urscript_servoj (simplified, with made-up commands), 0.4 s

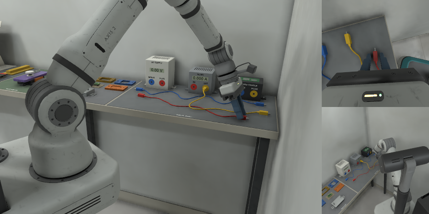R joints 7 37 99 -37 40 93, 641 -155 19, 13 -40 -91, -95 -30 0, 26. Torso joints 412. Base. Camera -165 -600 399, 63 67 -38, 73 -68 1
servoj([0.1183, 0.6413, 1.7236, -0.6463, 0.6934, 1.6317])
rq_move(195)
set_torso([0.412])
set_base([0.000, 0.000, 0.0000])

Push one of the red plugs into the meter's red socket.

servoj([0.1182, 0.6452, 1.7223, -0.6488, 0.6922, 1.6359])
rq_move(255)
set_base([0.000, 0.000, 0.0001])
